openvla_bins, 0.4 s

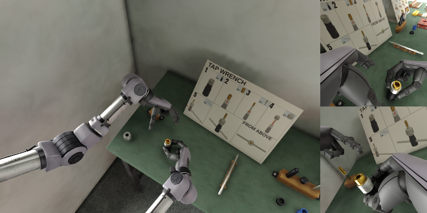R 39 170 1012, -63 -33 70, 71 -61 36, 22, tips 16 27 124, 22 63 125, 5 64 125, -12 43 56, -28 40 51. L 17 75 977, 9 91 41, -94 21 -26, 96, tips 15 12 123, 25 -101 126, 5 -106 125, -11 -40 66, -27 -37 59. Base. Camera 1011, -2 -54 -84

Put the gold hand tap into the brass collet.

128 128 128 128 128 128 19 128 128 128 128 128 128 128 128 128 128 128 128 128 128 128 106 92 161 130 116 92 218 128 118 129 127 136 129 128 137 128 128 128 128 128 128 128 128 128 128
